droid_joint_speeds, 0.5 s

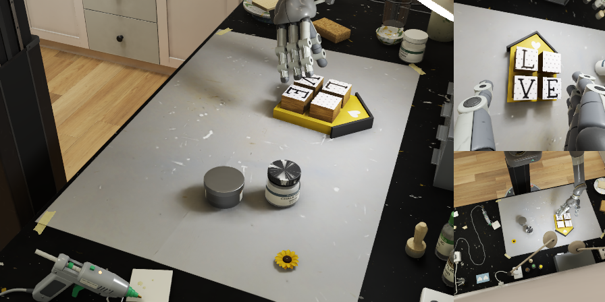R joints -53 65 -12 92 142 -33 15, 583 297 102, 41 -32 -85, -18 -95 26, 152, tips 0 -87 178, 30 92 177, 0 89 179, -30 95 177. Torso joints 922. Base. Camera 762 -943 782, -23 76 -61, 95 31 2

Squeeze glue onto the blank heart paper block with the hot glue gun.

[0.00, -0.03, 0.01, 0.02, 0.00, -0.01, 0.00, 0.00, 0.000, -0.001, -0.001, 0.000, 0.000, 0.000, 0.000, 0.000, 0.000, 0.000, -0.005, 0.002, 0.000, 0.000, 0.000, 0.000]
